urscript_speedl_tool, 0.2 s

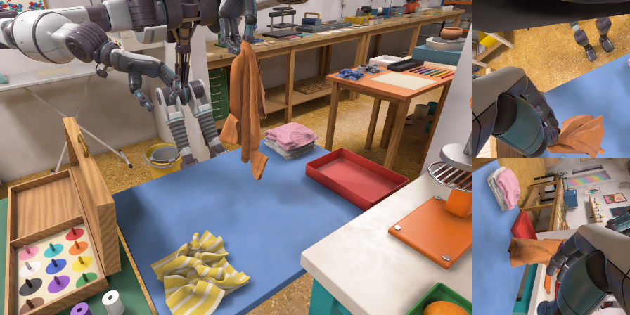R -220 269 766, 41 68 -61, 89 -14 44, 44, tips 21 26 153, 30 90 155, 6 91 155. L 15 146 794, 15 91 -38, 71 -37 -60, 0, tips 20 -52 151, 27 -68 153, 5 -66 152. Base. Camera 585, -2 51 86, 100 5 0

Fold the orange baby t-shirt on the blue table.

speedl(in_tool([0.000, 0.000, 0.000, 0.00, 0.00, 0.00]), a=5) # right
rq_move(162) # right
set_thumb([0.000, 0.000, 0.000]) # right
set_index([0.000, 0.000, 0.000]) # right
set_middle([0.000, 0.000, 0.000]) # right
speedl(in_tool([-0.070, -0.005, 0.019, 0.02, -0.02, 0.04]), a=5) # left
rq_move(255) # left
set_thumb([0.000, 0.000, 0.000]) # left
set_index([0.000, 0.000, 0.000]) # left
set_middle([0.000, 0.000, 0.000]) # left
set_base([0.000, 0.000, 0.00])
